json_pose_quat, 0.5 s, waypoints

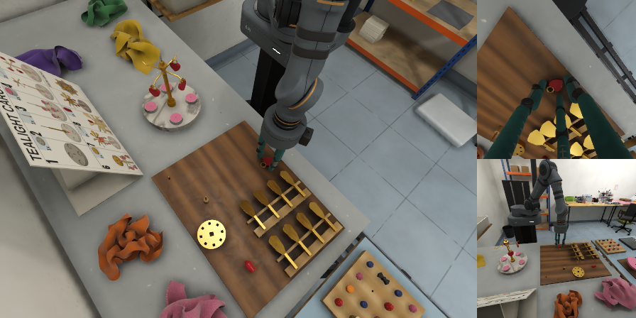R 371 324 36, 0 0 -100, -100 6 0, 46. Base. Camera 710 487 700, -35 -29 -89, -75 66 8
{"arm": {"position": [0.371, 0.324, 0.036], "rotation": [0.002, 0.684, -0.729, 0.000], "gripper": 0.046}, "base": [0.000, 0.000, 0.000]}

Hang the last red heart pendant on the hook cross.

{"arm": {"position": [0.371, 0.325, 0.022], "rotation": [0.002, 0.681, -0.732, 0.000]}}
